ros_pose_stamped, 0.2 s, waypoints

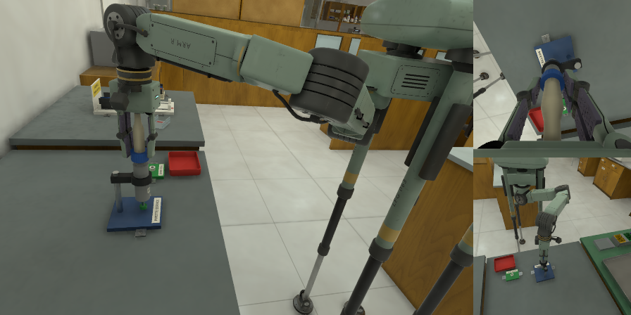R 749 149 187, 0 0 -100, 100 -8 0, 37. Base. Camera 556 690 467, -4 -89 -46, -99 -1 11
pose: {position: {x: 0.7490, y: 0.1488, z: 0.1874}, orientation: {x: 0.734, y: 0.679, z: -0.002, w: 0.000}}
gripper: {position: 0.0368}
base: {forward: 0.0000, left: 0.0000, turn_left: 0.000}

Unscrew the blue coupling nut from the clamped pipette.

pose: {position: {x: 0.7497, y: 0.1496, z: 0.1875}, orientation: {x: 0.376, y: 0.927, z: -0.002, w: 0.001}}
gripper: {position: 0.0470}
base: {forward: 0.0001, left: 0.0000, turn_left: 0.000}
